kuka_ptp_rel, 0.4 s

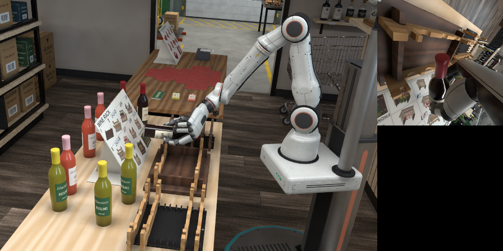R joints 34 9 136 85 50 104, 596 -165 164, 91 -28 -31, 9 86 -50, 49, tips 24 30 177, 34 100 178, 9 101 178, -15 61 79, -31 60 72. Torso joints 478. Base. Camera 849 1362 897, -20 -89 -41, -98 19 6

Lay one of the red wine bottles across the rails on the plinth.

PTP_REL {A1 3.01, A2 -0.15, A3 6.67, A4 7.18, A5 0.52, A6 7.02}
GRIP(34.6)
SET_thumb({thumb_x -0.9, thumb_y -0.7, thumb_z 0.2})
